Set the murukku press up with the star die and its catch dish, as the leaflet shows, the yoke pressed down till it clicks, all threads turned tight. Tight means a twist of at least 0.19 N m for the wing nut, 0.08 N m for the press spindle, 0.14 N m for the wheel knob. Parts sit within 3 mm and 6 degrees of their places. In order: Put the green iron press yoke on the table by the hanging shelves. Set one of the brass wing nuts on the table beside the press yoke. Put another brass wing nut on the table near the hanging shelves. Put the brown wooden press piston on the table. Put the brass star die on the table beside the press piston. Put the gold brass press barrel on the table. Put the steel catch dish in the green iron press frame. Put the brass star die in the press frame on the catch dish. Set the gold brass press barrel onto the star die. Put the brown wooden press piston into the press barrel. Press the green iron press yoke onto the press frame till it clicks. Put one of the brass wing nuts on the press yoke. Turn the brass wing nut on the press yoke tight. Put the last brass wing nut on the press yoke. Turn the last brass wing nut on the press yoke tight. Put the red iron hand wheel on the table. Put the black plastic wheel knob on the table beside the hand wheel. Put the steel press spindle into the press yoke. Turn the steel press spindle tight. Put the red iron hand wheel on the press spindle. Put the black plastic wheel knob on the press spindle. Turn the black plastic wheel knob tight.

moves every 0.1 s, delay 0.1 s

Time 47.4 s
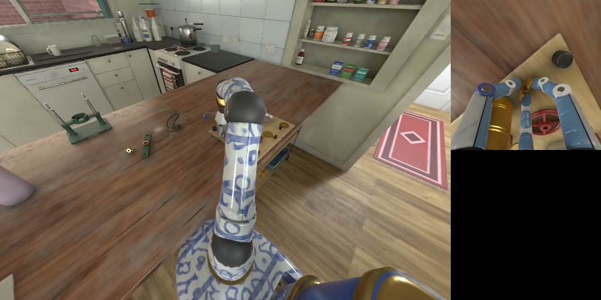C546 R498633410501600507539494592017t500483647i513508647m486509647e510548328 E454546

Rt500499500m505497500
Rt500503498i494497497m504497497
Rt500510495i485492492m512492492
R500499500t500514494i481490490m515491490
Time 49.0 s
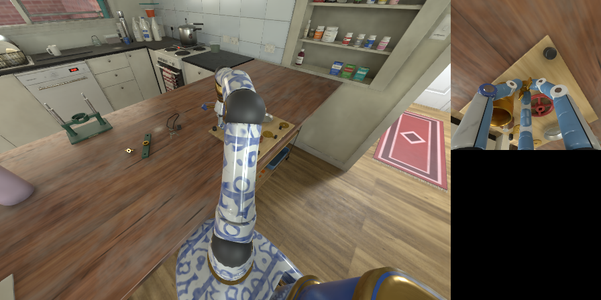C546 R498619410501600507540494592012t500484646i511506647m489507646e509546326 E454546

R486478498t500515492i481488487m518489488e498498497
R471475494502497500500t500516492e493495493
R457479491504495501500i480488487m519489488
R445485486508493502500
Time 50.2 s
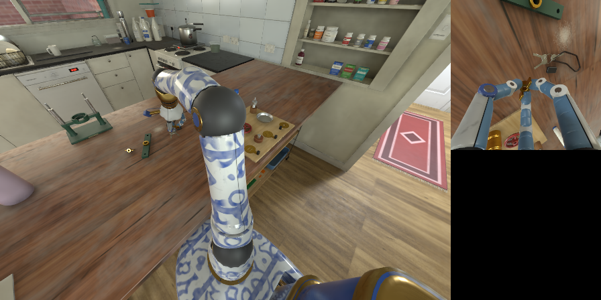C546 R435609392483594530509471595012t500484646i511505646m489507646e494538309 E454546

R440507474500487501500e485508513
R441508474497488499500i479489486m520487486
R440509473495488497500
R441511473491489494500
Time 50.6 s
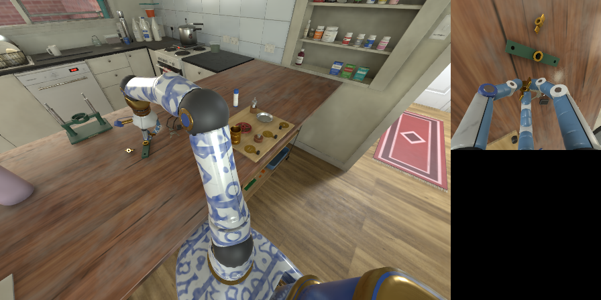C546 R412612382480595524494474596012t500484646i511505646m489507646e488541314 E454546

R443512472489490491500
R442515471489490490500
R444519470490491490500
R449524470493493493500
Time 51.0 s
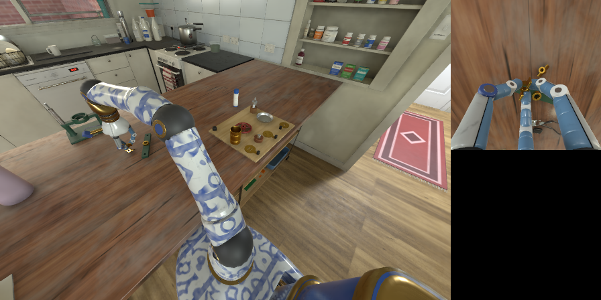C546 R385618368492600505476493597012t500484646i511506646m489507646e461560325 E454546

R456529474496495496500
R470529481
R484526489500499500500
R494516496
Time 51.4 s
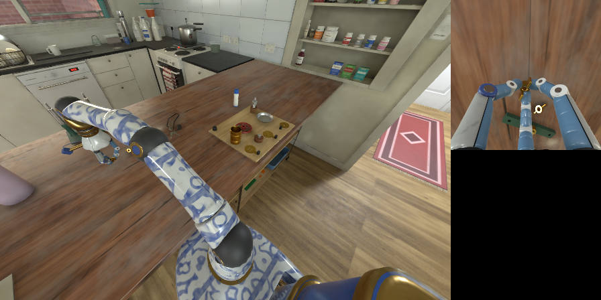C546 R372629360496600502471497596012t500484646i511506646m489507646e449571324 E454546

hold
hold
hold
Rt500518490m519487486
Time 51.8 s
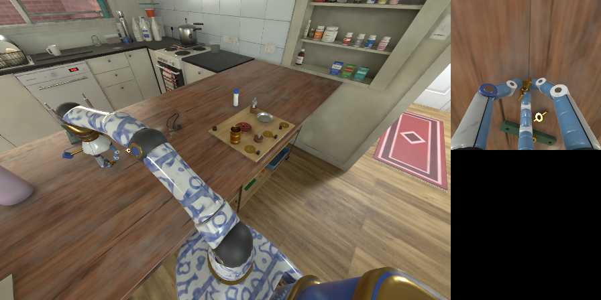C546 R371632360496600502471497596012t500484646i511506646m489507646e448572324 E454546

hold
R500500500
hold
hold
R500504500499500499500
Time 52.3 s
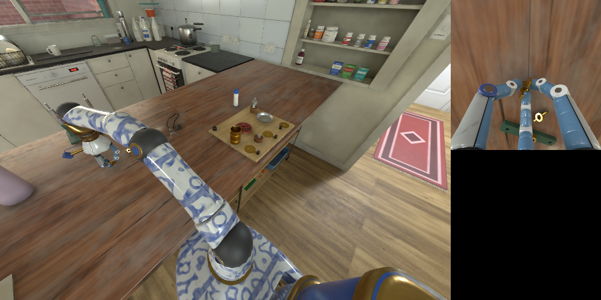C546 R371632360496600502471497596012t500485646i511506646m489507646e448572324 E454546

R500509501
R500510501
R501507500
hold
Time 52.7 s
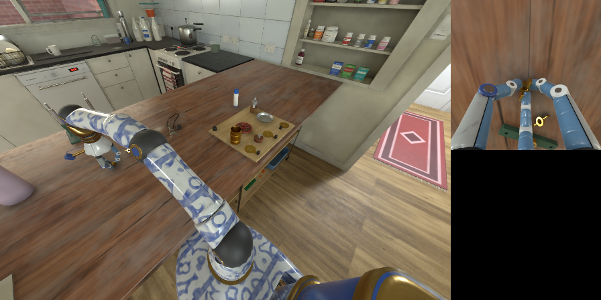C546 R371635360497600501471498596012t500485646i511506646m489507646e447573324 E454546

R500501500
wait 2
Rt500509496i489494494m510493494
Rt500499500i499500500m501500500
Ri501500500m499500500
Rt500499500i501501500m499501500
Rt500499500i501501500m498501500
Rt500498500i502501500m498501500
